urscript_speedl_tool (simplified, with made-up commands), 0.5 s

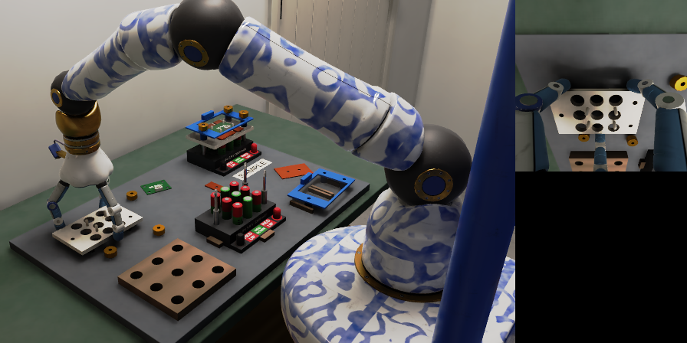R -295 590 874, 1 100 0, 93 0 37, 104, tips 0 -59 148, 47 23 147, -60 33 147. Base. Camera 630, 1 48 88, 100 -2 0

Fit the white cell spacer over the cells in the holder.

speedl(in_tool([0.000, 0.003, -0.024, 0.00, 0.00, 0.00]), a=5)
rq_move(97)
set_thumb([0.000, 0.000, 0.000])
set_index([-0.001, 0.002, -0.001])
set_middle([0.000, 0.000, 0.000])
set_base([0.000, 0.000, 0.000])
